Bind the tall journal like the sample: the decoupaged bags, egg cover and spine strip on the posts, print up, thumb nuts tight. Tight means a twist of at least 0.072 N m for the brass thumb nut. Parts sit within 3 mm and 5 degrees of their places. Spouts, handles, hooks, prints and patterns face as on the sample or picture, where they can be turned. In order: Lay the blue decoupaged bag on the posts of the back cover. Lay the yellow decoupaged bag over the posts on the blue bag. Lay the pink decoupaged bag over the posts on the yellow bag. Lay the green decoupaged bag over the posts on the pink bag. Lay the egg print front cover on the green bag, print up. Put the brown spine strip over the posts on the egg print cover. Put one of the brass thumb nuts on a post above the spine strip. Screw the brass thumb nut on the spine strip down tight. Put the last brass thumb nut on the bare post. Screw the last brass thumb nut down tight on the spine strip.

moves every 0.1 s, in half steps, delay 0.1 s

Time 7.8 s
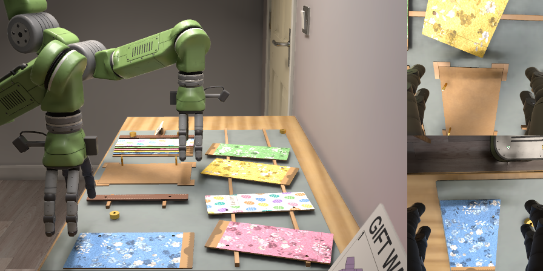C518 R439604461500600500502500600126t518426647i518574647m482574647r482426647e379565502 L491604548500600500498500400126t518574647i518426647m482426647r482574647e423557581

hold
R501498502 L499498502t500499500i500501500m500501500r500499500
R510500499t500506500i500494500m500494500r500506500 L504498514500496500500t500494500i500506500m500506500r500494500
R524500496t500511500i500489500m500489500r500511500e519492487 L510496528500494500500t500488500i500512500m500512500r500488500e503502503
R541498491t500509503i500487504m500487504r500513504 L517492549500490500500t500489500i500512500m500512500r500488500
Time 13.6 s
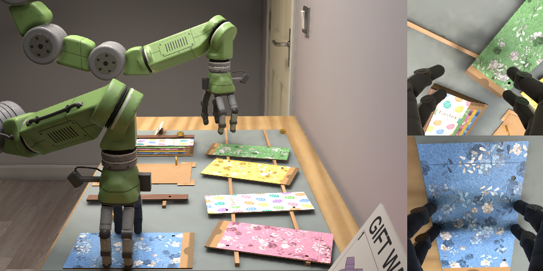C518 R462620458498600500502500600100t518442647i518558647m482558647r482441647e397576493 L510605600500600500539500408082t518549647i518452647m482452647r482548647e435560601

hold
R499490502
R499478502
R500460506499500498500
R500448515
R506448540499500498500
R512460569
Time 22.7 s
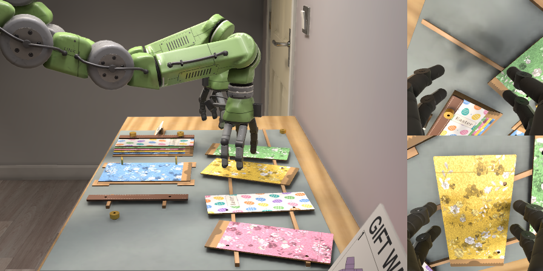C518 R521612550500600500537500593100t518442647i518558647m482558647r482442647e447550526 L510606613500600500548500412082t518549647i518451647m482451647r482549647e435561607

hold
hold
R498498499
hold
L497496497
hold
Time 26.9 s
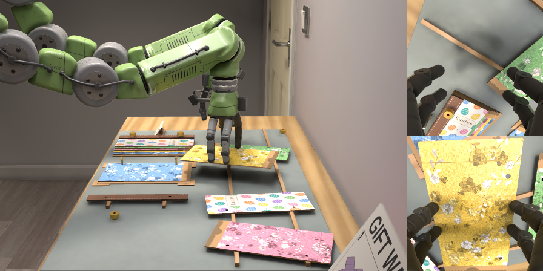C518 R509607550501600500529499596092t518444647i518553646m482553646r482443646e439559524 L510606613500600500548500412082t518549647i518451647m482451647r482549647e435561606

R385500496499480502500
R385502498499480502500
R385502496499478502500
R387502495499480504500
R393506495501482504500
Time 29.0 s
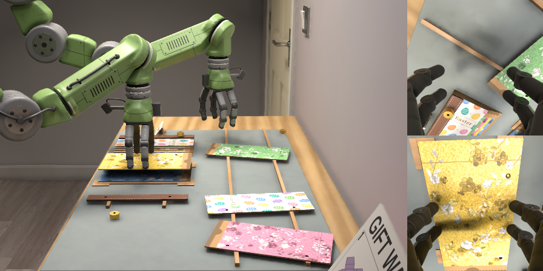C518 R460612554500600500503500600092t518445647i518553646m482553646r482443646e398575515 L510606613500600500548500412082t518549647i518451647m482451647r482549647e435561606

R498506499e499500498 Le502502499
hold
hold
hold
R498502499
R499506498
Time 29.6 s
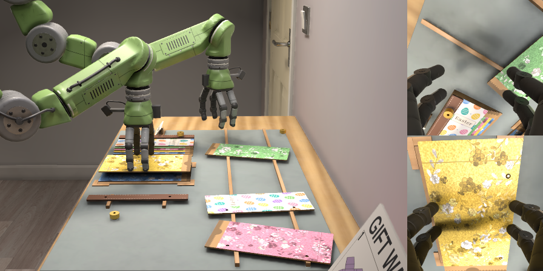C518 R460614554500600500503500600092t518445647i518553646m482553646r482443646e397575515 L510606613500600500548500412082t518549647i518451647m482451647r482549647e435561606

R500508500
R500510500
R498510499
R498498499
hold
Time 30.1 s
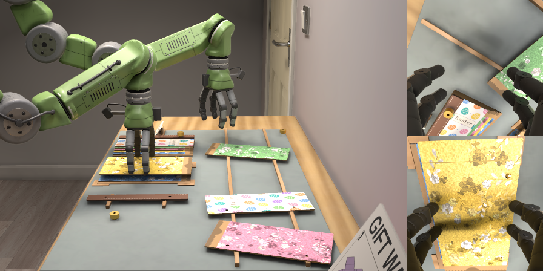C518 R460615554500600501503499600092t518444647i518553646m482553646r482443646e397576515 L510605613500600500548500412082t518549647i518451647m482451647r482549647e435561606

hold
hold
hold
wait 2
R499500498
R499500498498500501500
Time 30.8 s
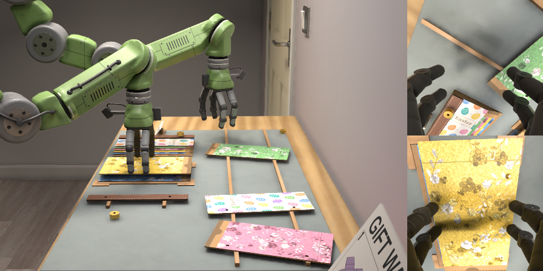C518 R460615554500600500503500600092t518444647i518553646m482553646r482443646e397576515 L510606613500600500548500412082t518549647i518451647m482451647r482549647e435561606

R499502498
R498506499
R498510499
R499508498
R499508498
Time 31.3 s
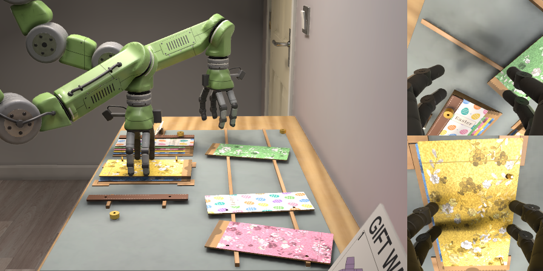C518 R460617554500600499503501600092t518444647i518553646m482553646r482443646e397577515 L510606613500600500548500412082t518549647i518451647m482451647r482549647e435561606

R498508499
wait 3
R498500499t500510500i500485500m500484500r500516501
R498502499t500505500i500493501m500492501r500509501
Rt500499500i500503501m500503501r500501501
R499500498t500496500i500507500m500507500r500498500
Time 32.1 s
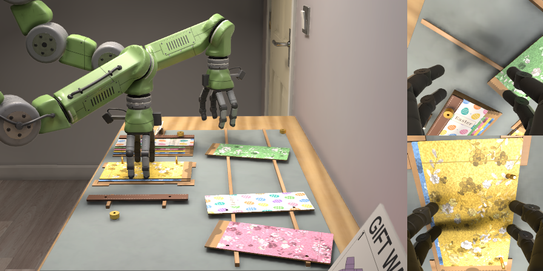C518 R460618554500600500503500600093t518444647i518553647m482553646r482443646e397578515 L510605613500600500548500412082t518549647i518451647m482451647r482549647e435561606

R499496498t500495500i500508500m500508500r500497500
R498494501i500508499m500507499r500496499
R498494501t500499500i500503500r500498500
Rm500501500
Ri500499500m500499500
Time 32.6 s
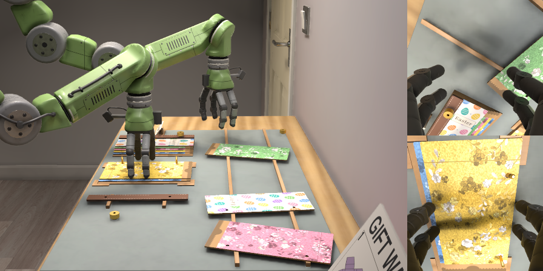C518 R460617554500600499503501600105t518440647i518561647m482561646r482440647e397577515 L510606613500600500548500412082t518549647i518451647m482451647r482549647e435561606

hold
R498496499t500503500i500498500m500497500r500503500
R499482498t500505500i500495500m500494500r500505500
R501466496t500504500
R510452483i500495500m500496500r500504500
R521448463500502500500t500501500m500498500
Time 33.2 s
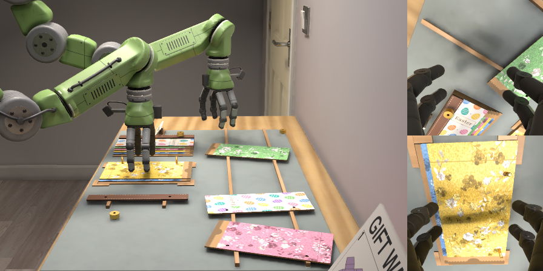C518 R460613553500600500503500600096t518444647i518556647m482555646r482444647e398575515 L510606613500600500548500412082t518549647i518451647m482451647r482549647e435561606

R539464438500506500500i500499500r500501500
R551486418500508500500t500502501i500494501m500493501r500506501
R559498412500508500500t500501500i500499500m500499500r500501500
R559502410499506498500t500502500i500495500m500496500r500504500
R559500410499506498500t500500499i500502500m500503500r500498500
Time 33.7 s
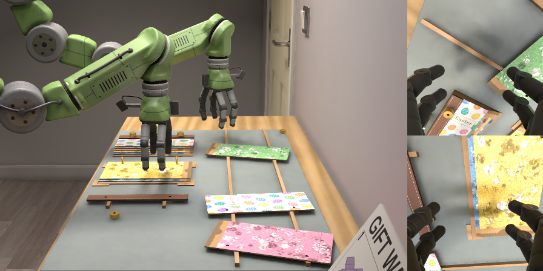C518 R473607535499600500508500600090t518446647i518552647m482552647r482448647e403570512 L510606613500600500548500412082t518549647i518451647m482451647r482549647e435561606

R557498410499508498500i500502500m500502500r500498500
R557500410498508499500
R557500410498508499500
R559498410499508498500
R559500410499508498500
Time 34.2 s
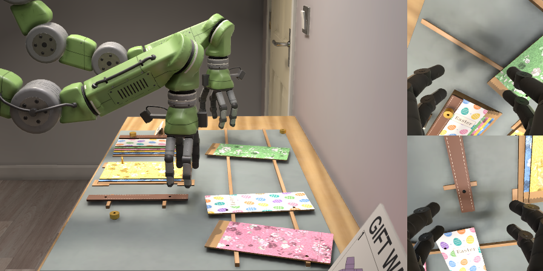C518 R489607511500600500515500599091t518446646i518553647m482553647r482447647e414568506 L510605613500600500548500412082t518549647i518451647m482451647r482549647e435561606

R559500410499506498500
R557498410499506498500
R557498412498508499500
R559500412498508499500
R559500412499508498500
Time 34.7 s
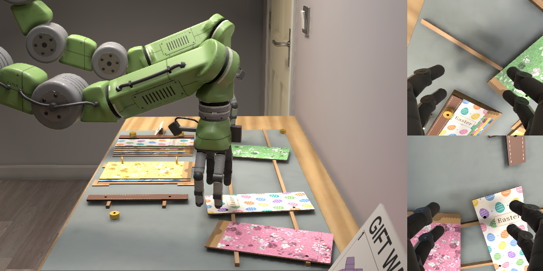C518 R505608487499600500521500598091t518446646i518553647m482553647r482447647e429563497 L510605613500600500548500412082t518549647i518451647m482451647r482549647e435561606

R557500412499508498500
R553508418499506498500
R547514427499506498500
R536516447
R522512467497502497500
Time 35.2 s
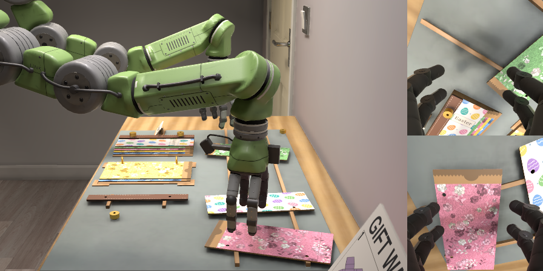C518 R519610465499600501527499596091t518446646i518553647m482553647r482447647e444552486 L510606612500600500548500412082t518549647i518451647m482451647r482549647e435561606

R509508487
hold
R499498502
hold
hold
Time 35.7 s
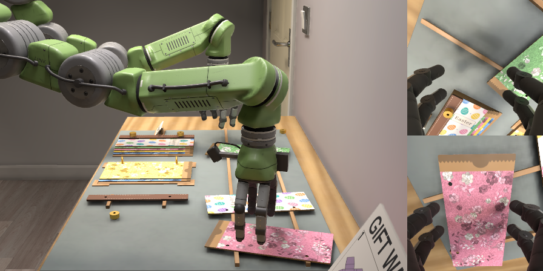C518 R522612462500600500528500596091t518446646i518553647m482553647r482447647e447549483 L510605613500600500548500412082t518549647i518451647m482451647r482549647e435561606

hold
hold
R495498503
hold
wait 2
R506508500502502499500e514496496
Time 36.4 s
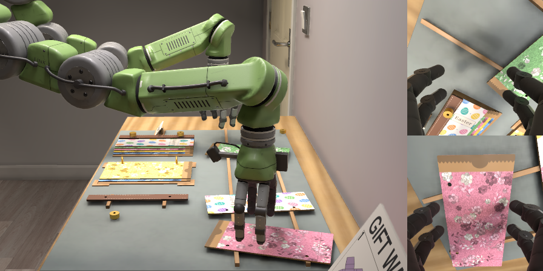C518 R522612462500600500528500596091t518446646i518553647m482553647r482447647e447549483 L510605613500600500548500412082t518549647i518451647m482451647r482549647e435561606

R515522500
R513528501500502500500
R504522501
R496516501
hold
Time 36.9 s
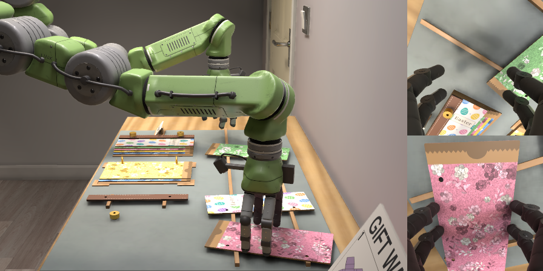C518 R524618462500600500529500596091t518446646i518553647m482553647r482446647e450547483 L510606613500600500548500412082t518549647i518451647m482451647r482549647e435562606

hold
R496502501
Rt500504500i500498500m500497500r500502500
Rt500506500i500496500m500495500r500504500
Rr500505500
